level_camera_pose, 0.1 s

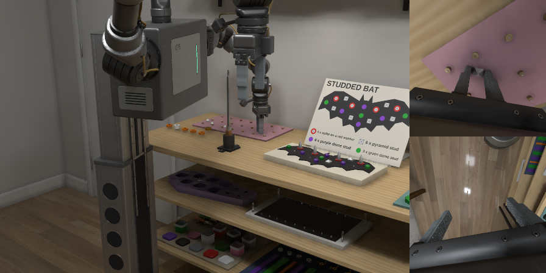R 97 228 1095, 0 100 0, 38 0 92, 110. L 236 655 2225, 0 100 0, -14 0 99, 27. Base. Camera 679, -1 29 96, 100 2 0
R524557524500600500538500592110 L559664806500600500486500599027 B500500500

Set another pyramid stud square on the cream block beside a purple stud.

L559664806500600500486500599000
